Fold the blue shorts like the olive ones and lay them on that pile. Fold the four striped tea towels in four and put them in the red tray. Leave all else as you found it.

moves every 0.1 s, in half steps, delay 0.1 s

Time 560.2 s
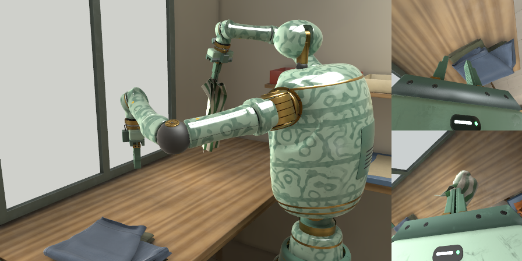C514 R522558714480595524584504555002e605516709 L450613582500600500518500402039e485572519

hold
hold
hold
hold
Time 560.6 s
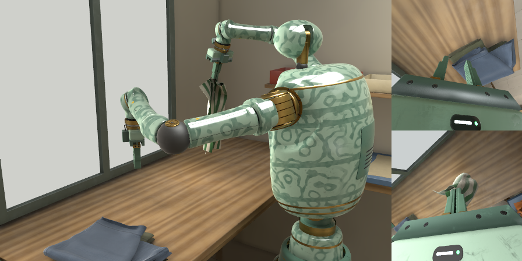C514 R522558714480595524584504555002e605516709 L450613582500600500518500402039e485572519

hold
hold
hold
hold
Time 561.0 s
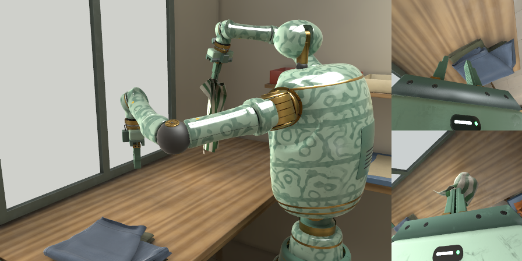C514 R522558714480595524584504555002e605516709 L450613582500600500518500402039e485572519

hold
hold
hold
hold
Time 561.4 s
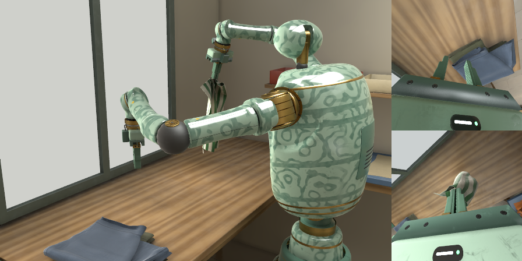C514 R522558714480595524584504555002e605516709 L450613582500600500518500402039e485572519

hold
hold
hold
hold
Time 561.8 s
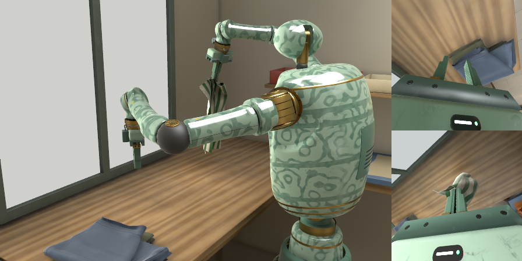C514 R522558714480595524584504555002e605516709 L450613582500600500518500402039e485572519

hold
hold
hold
hold
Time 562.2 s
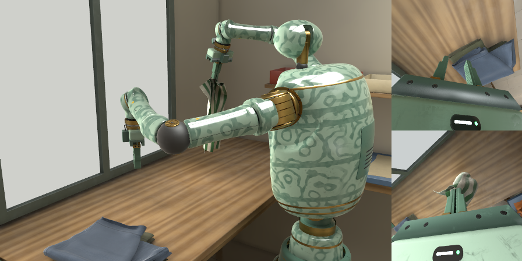C514 R522558714480595524584504555002e605516709 L450613582500600500518500402039e485572519

hold
hold
hold
hold
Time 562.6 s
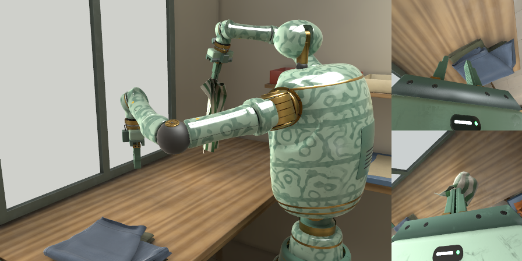C514 R522558714480595524584504555002e605516709 L450613582500600500518500402039e485572519

hold
hold
hold
hold
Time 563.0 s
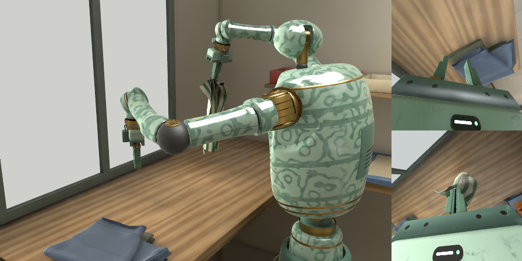C514 R522558714480595524584504555002e605516709 L450613582500600500518500402039e485572519

hold
hold
hold
hold
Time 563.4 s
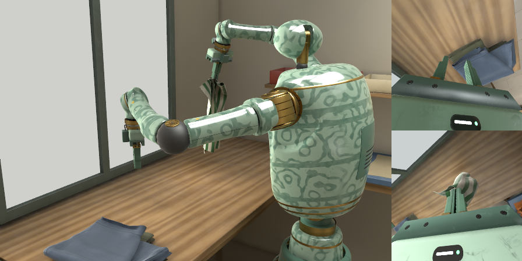C514 R522558714480595524584504555002e605516709 L450613582500600500518500402039e485572519

hold
hold
hold
R473500481500498502500
